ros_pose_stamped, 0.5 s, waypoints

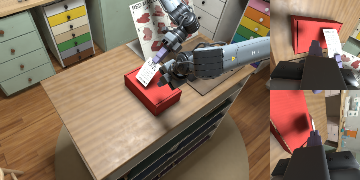R 505 9 174, 83 1 -56, 56 0 83, 0. L 565 115 166, 2 -47 -88, 0 -88 47, 0. Base. Camera 972 489 787, -37 -51 -78, -81 59 0
right_pose: {position: {x: 0.5046, y: 0.0090, z: 0.1743}, orientation: {x: 0.623, y: 0.627, z: 0.333, w: 0.329}}
right_gripper: {position: 0.0003}
left_pose: {position: {x: 0.5653, y: 0.1154, z: 0.1657}, orientation: {x: 0.970, y: 0.004, z: 0.011, w: 0.241}}
left_gripper: {position: 0.0000}
base: {forward: 0.0000, left: 0.0000, turn_left: 0.000}

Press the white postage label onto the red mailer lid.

right_pose: {position: {x: 0.5058, y: 0.0082, z: 0.1480}, orientation: {x: 0.622, y: 0.628, z: 0.334, w: 0.329}}
right_gripper: {position: 0.0000}
left_pose: {position: {x: 0.5654, y: 0.1156, z: 0.1658}, orientation: {x: 0.970, y: 0.004, z: 0.011, w: 0.241}}
left_gripper: {position: 0.0003}
